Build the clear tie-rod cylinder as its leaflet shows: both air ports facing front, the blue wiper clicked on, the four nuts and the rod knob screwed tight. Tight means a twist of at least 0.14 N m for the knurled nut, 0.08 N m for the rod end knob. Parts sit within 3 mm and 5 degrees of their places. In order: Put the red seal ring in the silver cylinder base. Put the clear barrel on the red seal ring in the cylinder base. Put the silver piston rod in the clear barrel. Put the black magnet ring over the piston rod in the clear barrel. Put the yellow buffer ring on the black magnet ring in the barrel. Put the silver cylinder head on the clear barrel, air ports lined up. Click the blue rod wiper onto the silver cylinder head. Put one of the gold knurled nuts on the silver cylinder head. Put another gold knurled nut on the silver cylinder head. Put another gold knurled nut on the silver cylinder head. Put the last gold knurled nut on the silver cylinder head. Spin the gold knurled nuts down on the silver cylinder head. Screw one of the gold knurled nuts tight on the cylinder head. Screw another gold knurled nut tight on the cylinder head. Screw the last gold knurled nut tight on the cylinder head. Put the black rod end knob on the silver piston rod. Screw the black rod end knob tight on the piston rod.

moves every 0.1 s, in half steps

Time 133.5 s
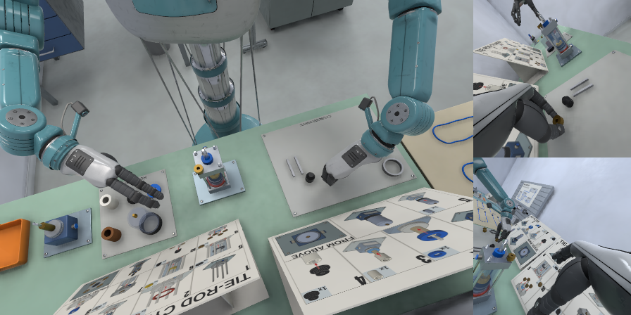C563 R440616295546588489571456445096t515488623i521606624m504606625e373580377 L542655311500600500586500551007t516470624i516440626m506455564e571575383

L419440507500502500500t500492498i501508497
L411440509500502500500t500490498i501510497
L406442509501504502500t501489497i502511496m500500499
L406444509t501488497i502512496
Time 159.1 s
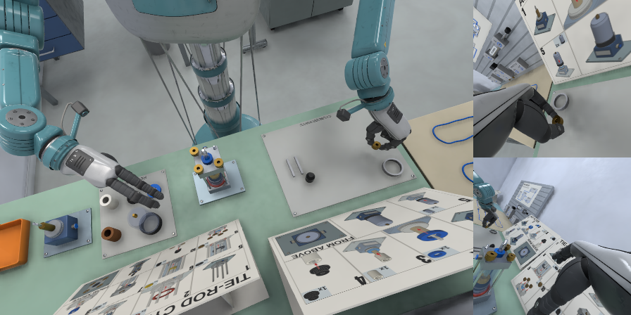C563 R440616295546588489571456445096t515488623i521606624m504606625e373580377 L574655332500600500419500559006t516469624i516442626m506455563e568584415

L427474492501558502500
L426476490500558500500
L427474492500558500500e532464493
L426470495501560502500
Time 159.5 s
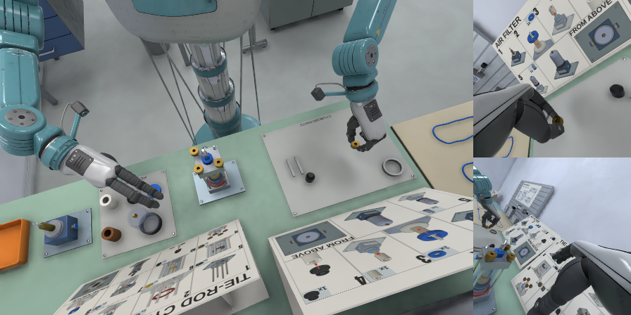C563 R440616295546588489571456445096t515488623i521606624m504606625e373580377 L558649330501600500451500587006t516469624i516442626m506455562e574578416

L427470496501560502500
L424470496501560502500
L425470493499558503500
L424472491499558503500
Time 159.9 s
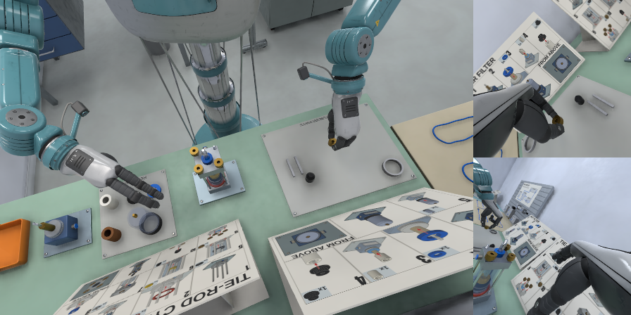C563 R440616295546588489571456445096t515488623i521606624m504606625e373580377 L543643329500600500491500600006t516469624i516442626m506455562e580570411

L426472490500560500500
L425472488500560500500
L423472489501558502500
L423472489501558502500
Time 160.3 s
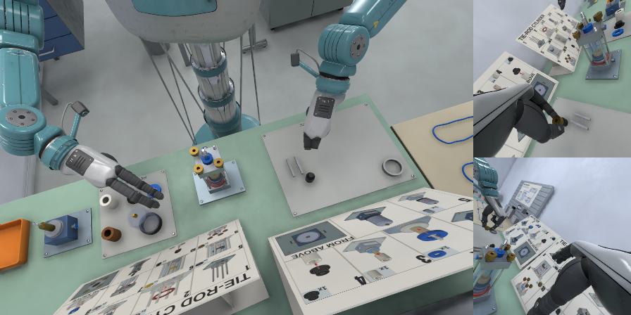C563 R440616295546588489571456445096t515488623i521606624m504606625e373580377 L527637327501600500533500594006t516469624i516442626m506455562e582565401

L426472490501560502500
L425474493501560502500
L424474491501558502500
L422472492501558502500
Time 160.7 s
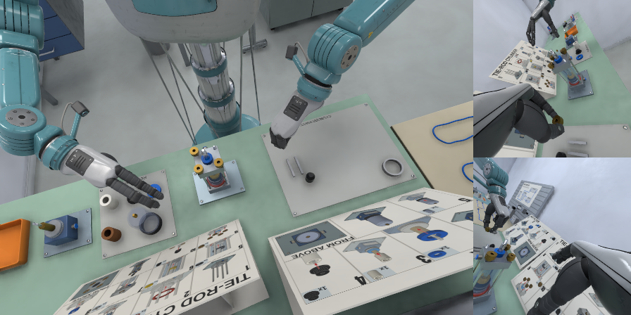C563 R440616295546588489571456445096t515488623i521606624m504606625e373580377 L511632326500600500569500572006t516469624i516442626m506455562e581564390

L422472492500560500500
L423472494500560500500
L423470494501560502500
L423468494501560502500
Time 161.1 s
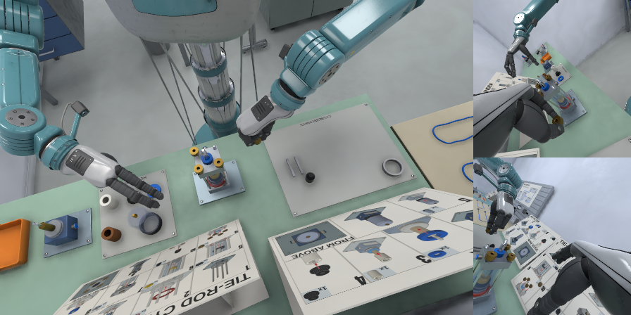C563 R440616295546588489571456445096t515488623i521606624m504606625e373580377 L495626324500600500593500536006t516469624i516442626m506455562e574568378

L425468493498560501500
L427470492498560501500
L428472494500558500500
L430476495500554500500
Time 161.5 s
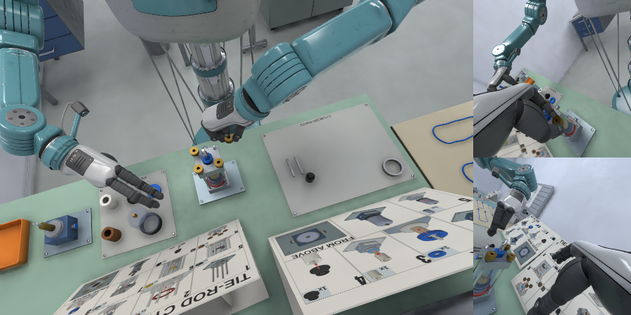C563 R440616295546588489571456445096t515488623i521606624m504606625e373580377 L479620323500600500600500495006t516469624i516442626m506455562e561571364

L438484493500548500500
L460502496500530500500
L481516498500512500500
L496516502500504500500
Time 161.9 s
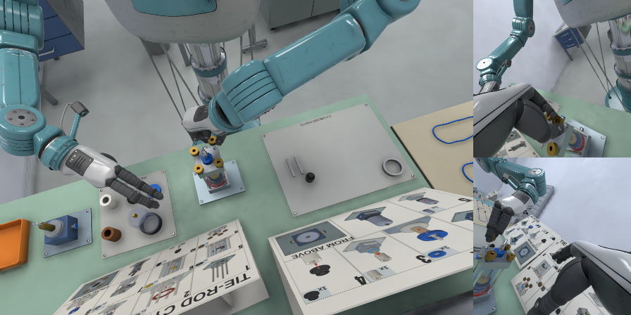C563 R440616295546588489571456445096t515488623i521606624m504606625e373580377 L472621322500600500597500476006t516469624i516442626m506455562e550572357

L500508500
hold
hold
hold
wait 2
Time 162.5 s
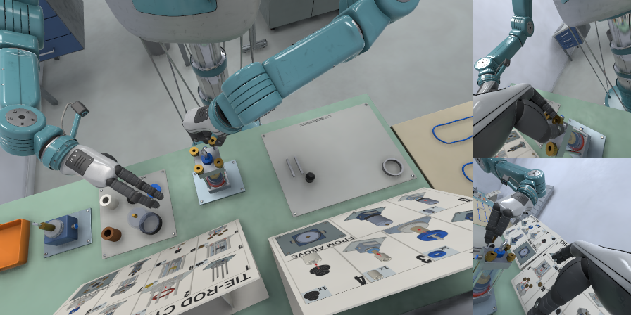C563 R440616295546588489571456445096t515488623i521606624m504606625e373580377 L472621322500600500597500475006t516469624i516442626m506455562e550572357

L502502499
L502508499
L499512498
L499512498
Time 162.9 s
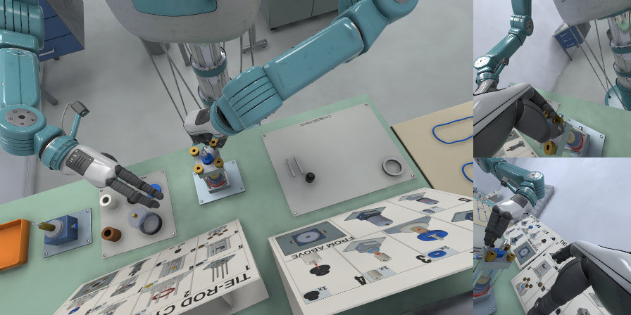C563 R440616295546588489571456445096t515488623i521606624m504606625e373580377 L472623322500600500597500476006t516469624i516442626m506455562e550573357

L499512498
L500512500500498500500
L500512500
L502510499
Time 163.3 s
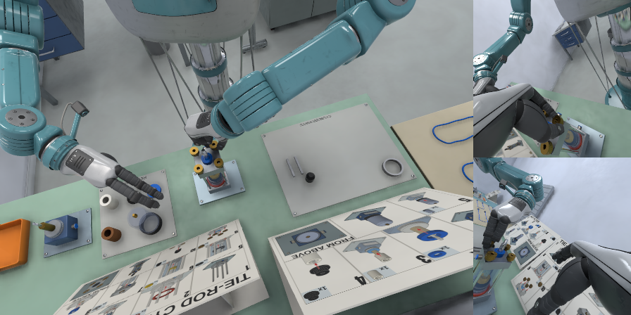C563 R440616295546588489571456445096t515488623i521606624m504606625e373580377 L472625322500600500597500476006t516469624i516441626m506455562e549574358

L502508499
L500500500
hold
hold
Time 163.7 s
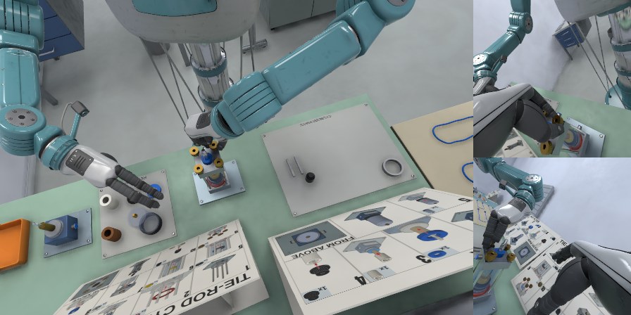C563 R440616295546588489571456445096t515488623i521606624m504606625e373580377 L472625322500600500597500476006t516469624i516441626m506455562e549574358

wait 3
Lt500487497i502513496
L502500499t500495499i501505499
Lt500501500i500499500
hold
Lt500502500i500499500
Lt500502500i500498500
Lt500505500i499496500m500500501
Lt500505500i499491499m500500502
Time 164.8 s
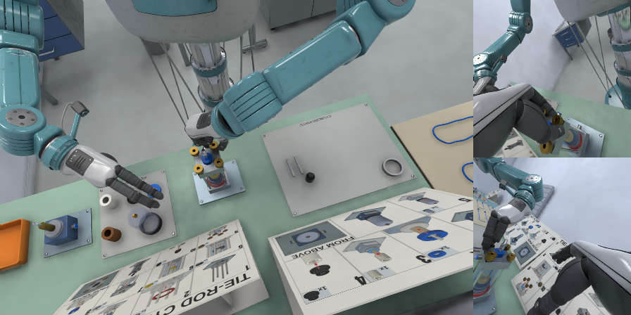C563 R440616295546588489571456445096t515488623i521606624m504606625e373580377 L472625321500600500597500476011t515473624i515437626m506455563e549574358

Lt500503500i500493499m500501507
Lm500501505
Li500499500m500501507
L500488500m500500505
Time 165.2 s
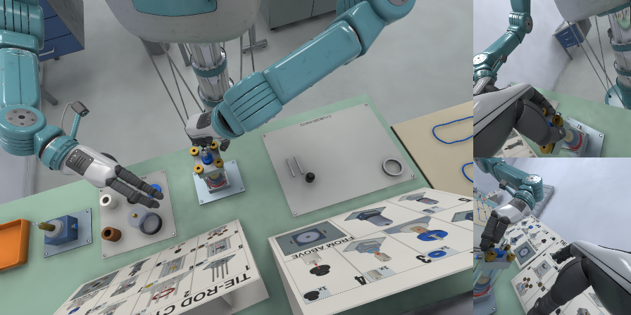C563 R440616295546588489571456445096t515488623i521606624m504606625e373580377 L472625321500600500597500476017t515476624i515430625m506456569e549574358

L500474500i500501500m500500505
L500460500m500500502
L498450501m500500502
L498454501
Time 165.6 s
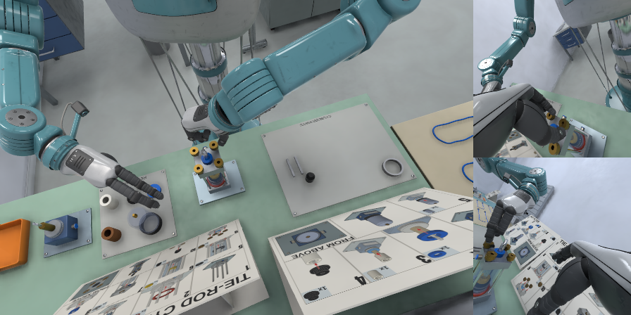C563 R440616295546588489571456445096t515488623i521606624m504606625e373580377 L472618321500600500597500476017t515476624i515431625m506457573e550571357

L500466500
L501484502
L500494500
hold
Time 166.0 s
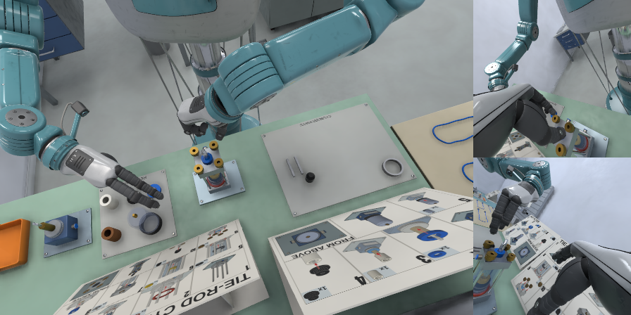C563 R440616295546588489571456445096t515488623i521606624m504606625e373580377 L472613322500600500597500477017t515476624i515431625m506457574e551570356

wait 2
Lt500502500i500496501m500500502
Lt500512502i500486502m499498517
Lt500525501i500473501m497479540
Lt500531499i505471499m497455547
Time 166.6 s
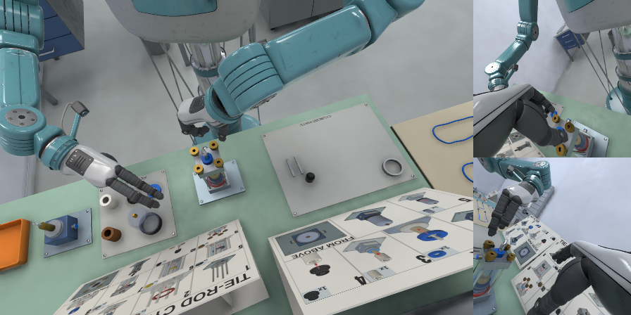C563 R440616295546588489571456445096t515488623i521606624m504606625e373580377 L472613322500600500597500476036t515487626i515416628m505454593e551570356

Lt500525497i503480497m497446533
Li505489497m500456512
Lt500506498m501476500
hold
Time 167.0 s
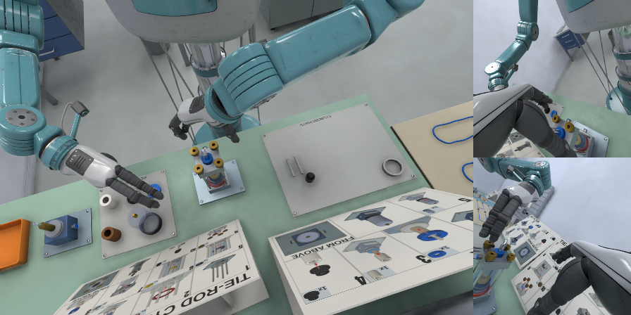C563 R440616295546588489571456445096t515488623i521606624m504606625e373580377 L472613322500600500597500476096t515511623i520398625m504398626e551570356

hold
hold
L501504488500492500500t500492501i500501500m500504500
L500510473500480500500t500486501i500507500m500510500
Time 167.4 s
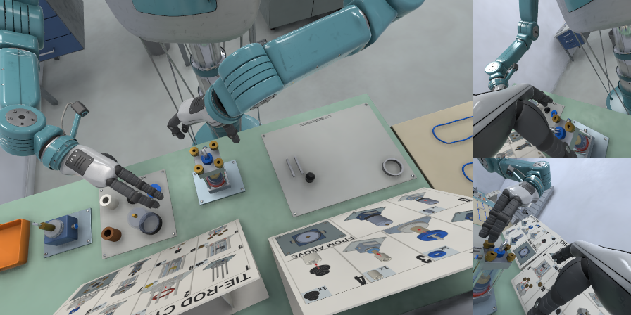C563 R440616295546588489571456445096t515488623i521606624m504606625e373580377 L472614321500600500598500478096t515510623i521398626m504395625e551570356

L498518456500464500500t500485501i500509500m500513500
L497524445500452500500t500493500i500507499m500512500
L497528441500448500500t500496500i500501499m500506500
L499528445500452500500i500503499m500504500
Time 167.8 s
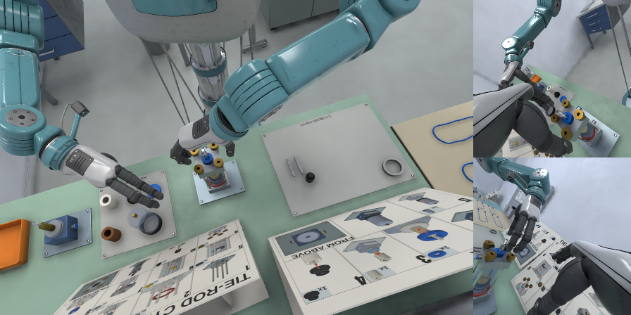C563 R440616295546588489571456445096t515488623i521606624m504606625e373580377 L472618310500600500600500509074t515497624i521408625m504409625e549572356

L499522458500464500500i500503500
L499514471500476500500
L500506487
L500502496498496501500
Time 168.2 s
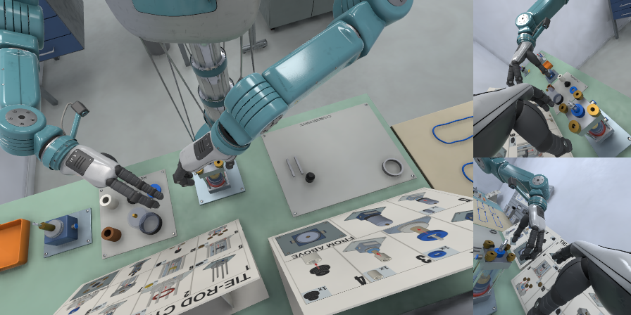C563 R440616295546588489571456445096t515488623i521606624m504606625e373580377 L472621304500600501596500527070t515496624i521410625m504411625e547573356

hold
hold
hold
L499518498
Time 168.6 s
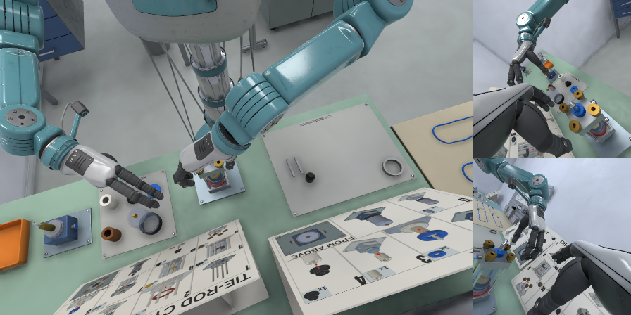C563 R440616295546588489571456445096t515488623i521606624m504606625e373580377 L472621304500600500596500528070t515496624i521410625m504411625e548573357

L501534497
L512530501
L521512512
L506502548
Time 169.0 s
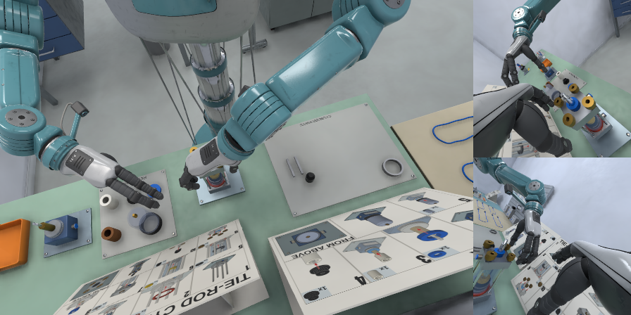C563 R439616295546588489571456445096t515488623i521606624m504606625e373580377 L474626304500600500596500528070t515496624i521410625m504411625e548575358

L481500588
L467500617
L468498619i502505500
L456496569
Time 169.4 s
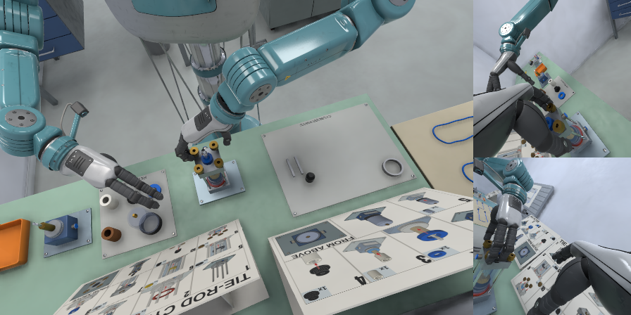C563 R439616295546588489571456445096t515488623i521606624m504606625e373580377 L469626323500600499596500529073t515496624i520408625m503407625e554578366

L450500512502502499500
L473500442
L508500400i500500501
L527500384
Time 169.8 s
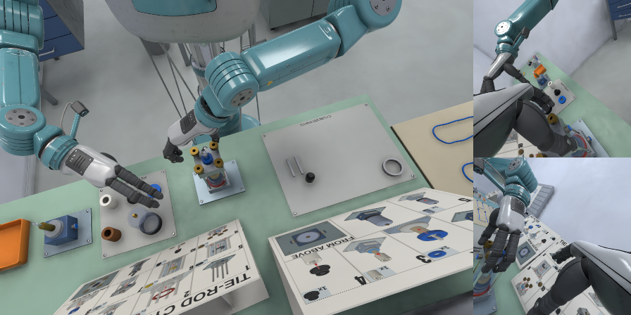C563 R439616295546588489571456445096t515488623i521606624m504606625e373580377 L463627318501600502596499528075t530501623i522411625m504411625e547578361

L534498380t484494501
L538504434
L547496486t491492501
L526502552t497496500
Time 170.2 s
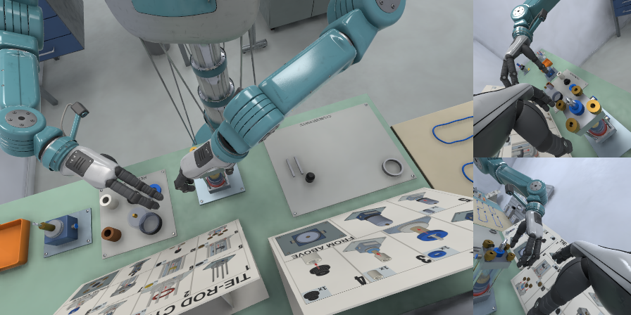C563 R439616295546588489571456445096t515488623i521606624m504606625e373580377 L472627303500600500596500528070t515496624i521411626m504411625e547575358

L495500592t500499500
L474502614
L467504613
L455502567t500501500i501502500
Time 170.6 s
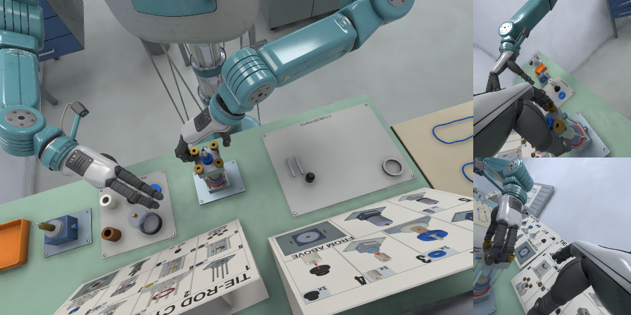C563 R439616295546588489571456445096t515488623i521606624m504606625e373580377 L468627323500600499596500528072t515495624i521409626m503408625e553578366

L448502513
L471500447
L505500403
L530498385
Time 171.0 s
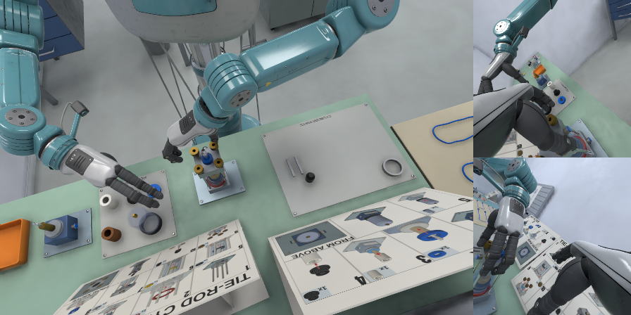C563 R439616295546588489571456445096t515488623i521606624m504606625e373580377 L463627319501600502596499528074t530500624i521411626m504411625e546579361

L542496378t486495501
L546498430t488492501
L551496486t491491501
L526500552t496496500
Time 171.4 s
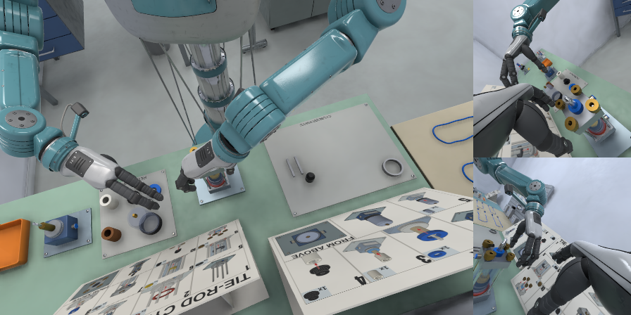C563 R439616294546588489571456445096t515488623i521606624m504606625e373580377 L472627304500600500596500528070t515496625i521411626m504411625e547575358

L492500591t500499500
L469502612t500501500
L462504613t501501500
L454498565
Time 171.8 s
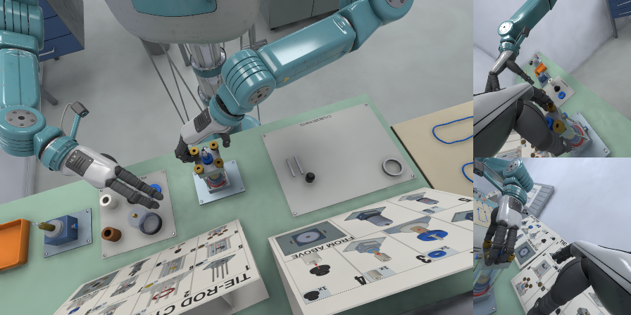C563 R439616295546588489571456445096t515488623i521606624m504606625e373580377 L468627323500600499596500528072t515495625i521409625m503409625e553579366

L451498513
L475498445
L509500402
L530498385
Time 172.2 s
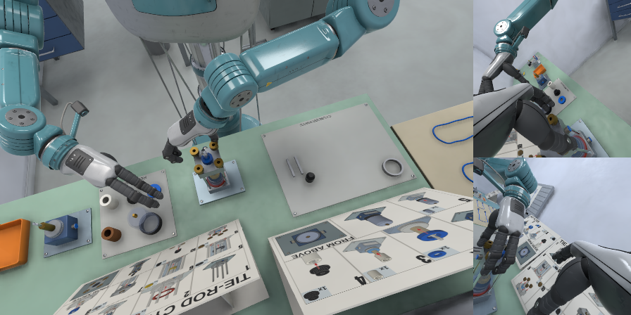C563 R439616295546588489571456445096t515488623i521606624m504606625e373580377 L463627318501600502596499528075t531501624i522411626m504411625e546579361

L536494379t487495501
L519498426t490493500
L506494463t491490501
Lt494495500
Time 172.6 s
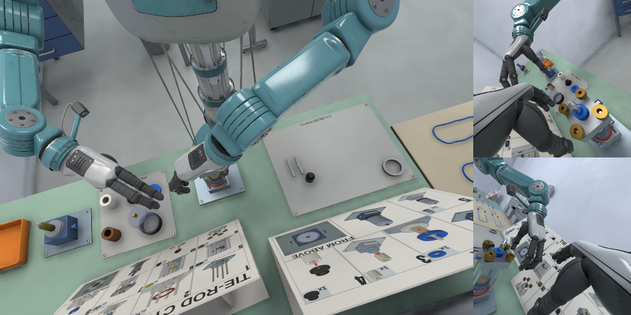C563 R439616295546588489571456445096t515488623i521606624m504606625e373580377 L468626302500600501596500528070t516496624i522411626m504411625e543575356

Lt499499500
hold
hold
hold
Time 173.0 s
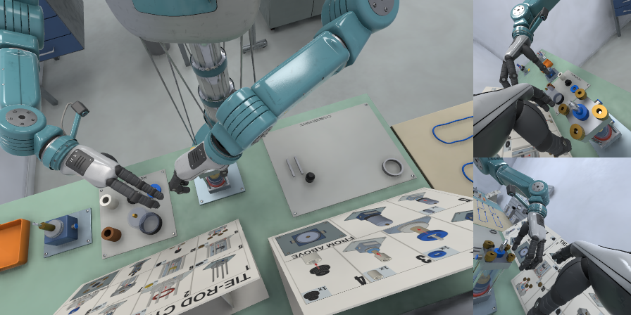C563 R440616295546588489571456445096t515488623i521606624m504606625e373580377 L468626302500600500596500528069t515495624i522411626m504411625e543575356

L500502500
hold
hold
hold
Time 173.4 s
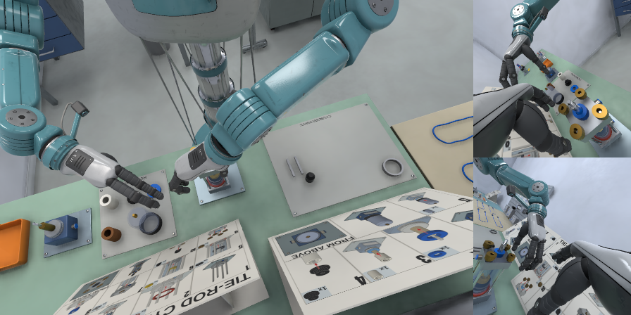C563 R440616295546588489571456445096t515488623i521606624m504606625e373580377 L468627302500600500596500528069t515495624i522411626m504411625e543575356

L527498509
L547496523
L531498558
L494500590
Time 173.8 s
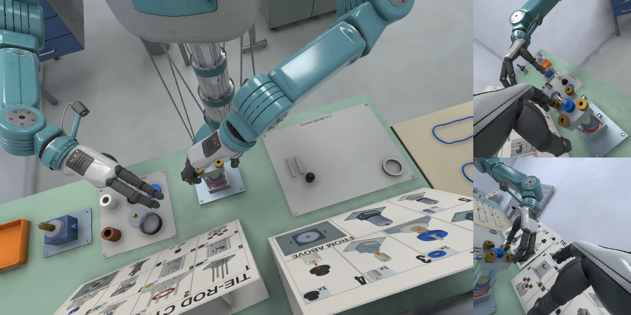C563 R440616295546588489571456445096t515488623i521606624m504606625e373580377 L474626309500600499596501529073t515495624i519404625m504411625e550575360

L472502614
L468504619i501506500
L457500571e491514509
L449504514
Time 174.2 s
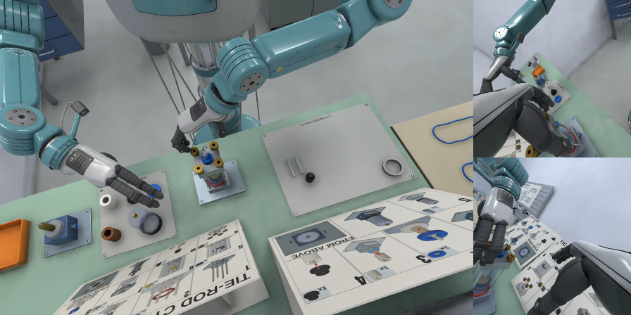C563 R440616295546588489571456445096t515488623i521606624m504606625e373580377 L466626327500600499596500528070t515495624i521411625m504410625e553579366

L472502445t500501500
L505504403
L527500384
L533494383t492493501
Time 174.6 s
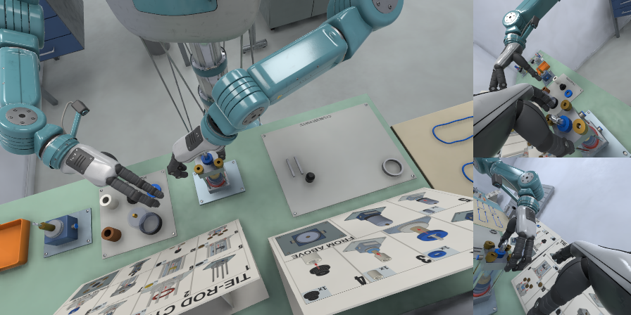C563 R440616295546588489571456445096t515488623i521606624m504606625e373580377 L467627309500600501596499528075t522501624i521411625m504411625e546577359

L545500437t497496500
L548498489t492492501
L529502553
L495500592t499499500
